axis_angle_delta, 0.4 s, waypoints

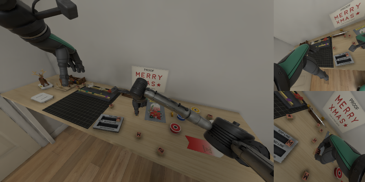R 519 -47 94, -11 2 -99, 97 -22 -11, 11, tips 15 30 124, 15 66 125, 7 45 62, -11 42 56, -22 42 51. L 470 186 344, 0 0 -100, -100 0 0, 96, tips 15 12 123, 21 -106 124, 4 -106 125, -13 -107 122, -28 -104 102. Base. Head -5 26. Camera 145 -8 475, 84 -8 -54, -9 -100 1

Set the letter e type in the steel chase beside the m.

right position: 1.4 10.9 -1.8; rotation: 0.27 0.22 -0.94 2.6; gripper: 0.0; thumb: 0.1 1.0 -0.2; index: 0.2 -1.0 -0.2; middle: 0.0 0.0 0.0; ring: 0.0 0.0 0.0; little: 0.0 0.0 0.0
left position: 0.0 0.0 0.0; rotation: -0.97 0.01 -0.24 0.1
base: 0.0 0.0 0.0
